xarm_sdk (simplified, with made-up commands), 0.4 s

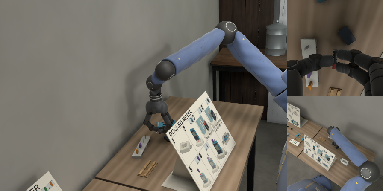R 736 43 72, -1 0 -100, -100 -8 1, 3, tips 0 -14 158, 15 12 160, -15 12 160. Base. Camera 168 1326 894, 40 -82 -40, -91 -40 -10
arm.set_servo_cartesian([735.6, 43.3, 71.5, 179.5, -0.2, -85.2])
arm.set_gripper_position(19)
arm.move_thumb(0.0, -13.9, 158.0)
arm.move_index(15.2, 12.0, 159.6)
arm.move_middle(-15.2, 11.9, 159.7)
base.move(0.0, 0.0, 0.0)

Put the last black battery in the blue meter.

arm.set_servo_cartesian([743.6, -25.9, 69.9, 179.6, -0.8, -116.9])
arm.set_gripper_position(0)
arm.move_thumb(0.0, -10.5, 156.2)
arm.move_index(15.2, 9.1, 158.2)
arm.move_middle(-15.2, 9.1, 158.2)
base.move(-0.1, 0.1, 0.0)
